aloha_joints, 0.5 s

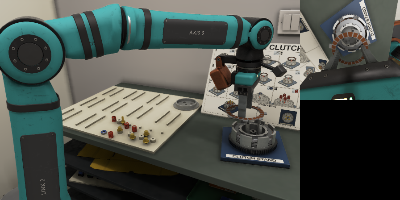R joints 47 1 97 1 82 -125, 473 -445 980, 0 1 -100, -98 21 0, 65. Camera -292 -443 1312, 86 35 -37, 35 -94 -6
[0.827, 0.016, 1.687, 0.010, 1.439, -2.189, 0.59]

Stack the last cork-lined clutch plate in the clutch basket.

[0.874, 0.038, 1.687, 0.002, 1.416, -2.234, 0.62]
